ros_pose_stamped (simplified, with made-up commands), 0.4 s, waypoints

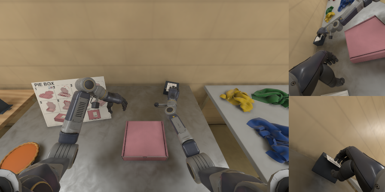R 733 -211 77, 78 -20 -59, 57 -15 80, 31, tips 15 22 124, 21 68 125, 4 68 125, -12 68 122, -28 75 109. L 501 162 144, -2 5 -100, -34 94 5, 60, tips 15 -9 124, 21 -84 126, 4 -85 125, -12 -85 121, -27 -87 109. Base. Head 0 45. Camera 115 0 653, 71 0 -71, 0 -100 0
right_pose: {position: {x: 0.7330, y: -0.2113, z: 0.0772}, orientation: {x: 0.707, y: 0.546, z: 0.275, w: 0.357}}
right_gripper: {position: 0.0309}
right_thumb: {thumb_x: 0.0154, thumb_y: 0.0220, thumb_z: 0.1242}
right_index: {index_x: 0.0209, index_y: 0.0681, index_z: 0.1254}
right_middle: {middle_x: 0.0041, middle_y: 0.0678, middle_z: 0.1254}
right_ring: {ring_x: -0.0123, ring_y: 0.0676, ring_z: 0.1219}
right_little: {little_x: -0.0275, little_y: 0.0746, little_z: 0.1095}
left_pose: {position: {x: 0.5014, y: 0.1617, z: 0.1437}, orientation: {x: 0.175, y: -0.984, z: -0.026, w: 0.005}}
left_gripper: {position: 0.0605}
left_thumb: {thumb_x: 0.0151, thumb_y: -0.0089, thumb_z: 0.1244}
left_index: {index_x: 0.0206, index_y: -0.0841, index_z: 0.1258}
left_middle: {middle_x: 0.0044, middle_y: -0.0847, middle_z: 0.1253}
left_ring: {ring_x: -0.0121, ring_y: -0.0854, ring_z: 0.1212}
left_little: {little_x: -0.0274, little_y: -0.0873, little_z: 0.1089}
base: {forward: 0.0000, left: 0.0000, turn_left: 0.000}
head: {pan: 0.000, tilt: 0.785}

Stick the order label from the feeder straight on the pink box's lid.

right_pose: {position: {x: 0.7495, y: -0.2160, z: 0.0771}, orientation: {x: 0.694, y: 0.536, z: 0.294, w: 0.380}}
right_gripper: {position: 0.0174}
right_thumb: {thumb_x: 0.0155, thumb_y: 0.0284, thumb_z: 0.1242}
right_index: {index_x: 0.0209, index_y: 0.0599, index_z: 0.1255}
right_middle: {middle_x: 0.0041, middle_y: 0.0596, middle_z: 0.1254}
right_ring: {ring_x: -0.0123, ring_y: 0.0577, ring_z: 0.1220}
right_little: {little_x: -0.0276, little_y: 0.0670, little_z: 0.1095}
left_pose: {position: {x: 0.5014, y: 0.1617, z: 0.1435}, orientation: {x: 0.175, y: -0.984, z: -0.026, w: 0.005}}
left_gripper: {position: 0.0602}
left_thumb: {thumb_x: 0.0145, thumb_y: -0.0089, thumb_z: 0.1244}
left_index: {index_x: 0.0214, index_y: -0.0841, index_z: 0.1260}
left_middle: {middle_x: 0.0044, middle_y: -0.0849, middle_z: 0.1253}
left_ring: {ring_x: -0.0123, ring_y: -0.0860, ring_z: 0.1212}
left_little: {little_x: -0.0266, little_y: -0.0878, little_z: 0.1088}
base: {forward: 0.0001, left: 0.0000, turn_left: 0.000}
